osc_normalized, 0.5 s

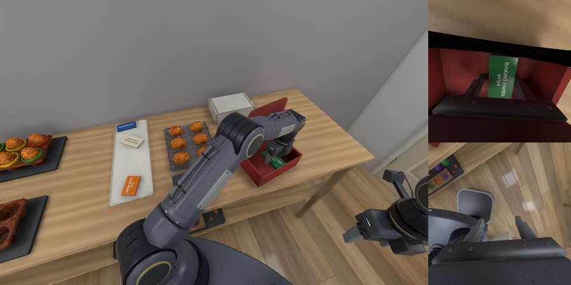R 279 -263 1061, 1 -3 -100, 28 -96 3, 70. L 589 -36 877, -3 5 -100, 82 -58 -5, 68. Base. Camera 44 29 1528, 61 25 -75, 38 -93 0

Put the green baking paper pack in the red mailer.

[0.006, -0.001, -0.002, 0.000, 0.000, 0.000, -0.26, 0.011, 0.000, 0.277, 0.000, 0.000, 0.000, -0.24, 0.000, 0.000, 0.000]
